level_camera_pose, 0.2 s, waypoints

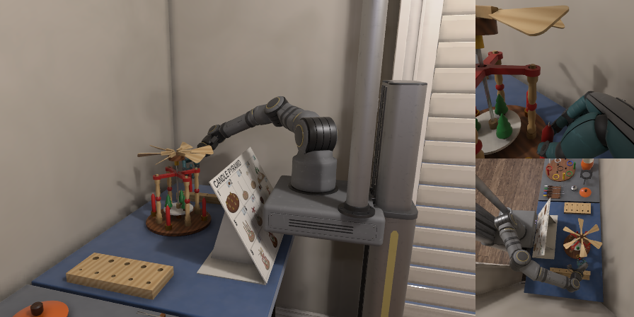R -184 402 1299, 3 79 -62, -100 0 -4, 3, tips 13 28 105, 13 50 106, 6 38 53. Base. Camera 537, 0 25 97, 100 0 0
R454600575503579438400500496003t500500500i500500500m500500500 B500500500

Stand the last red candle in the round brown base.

R452607567504579438400500494000t501510497i502491497
